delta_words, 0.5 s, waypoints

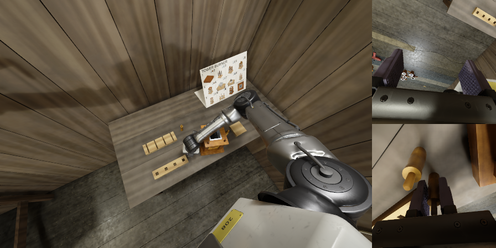R 29 802 206, 0 100 0, 100 0 -6, 19. L -414 179 -162, 0 100 0, 76 0 64, 94. Base. Head -40 63. Camera 1646, 0 89 46, 100 0 0

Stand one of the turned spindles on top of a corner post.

R up 20 tipaway 0 close 19 L right 0 B500500500 E505500
